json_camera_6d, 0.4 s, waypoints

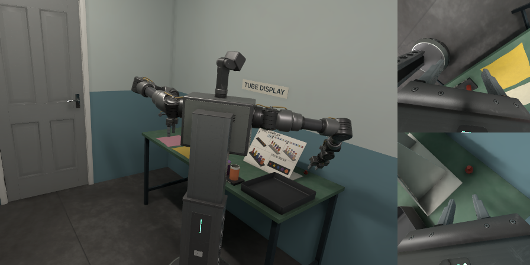R 777 241 1859, -10 57 82, 99 6 8, 40. L -199 6 1973, -7 95 30, 25 -27 93, 88. Base. Camera 1636, 7 -95 -30
{"right": {"position": [0.777, 0.241, 1.859], "rotation": [0.000, -0.822, 0.570, 0.995, 0.057, 0.082], "gripper": 0.040}, "left": {"position": [-0.199, 0.006, 1.973], "rotation": [-0.965, -0.140, 0.223, 0.254, -0.270, 0.929], "gripper": 0.088}, "base": [0.000, 0.000, 0.000]}

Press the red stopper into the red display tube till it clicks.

{"right": {"position": [0.800, 0.251, 1.983], "rotation": [0.001, -0.822, 0.569, 0.995, 0.055, 0.077], "gripper": 0.040}, "left": {"position": [-0.199, 0.007, 1.974], "rotation": [-0.965, -0.140, 0.223, 0.254, -0.269, 0.929], "gripper": 0.088}, "base": [0.000, 0.000, 0.000]}
